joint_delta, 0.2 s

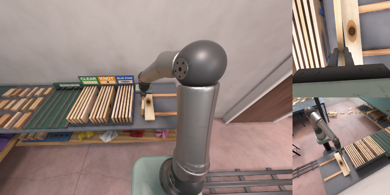R joints -7 20 13 115 -14 29 33, 528 155 185, 29 6 -96, -3 -100 -7, 15. Torso joints 578. Base. Camera 11 148 737, 67 -2 -74, -3 -100 0

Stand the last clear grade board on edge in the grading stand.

R442507469486446523560485
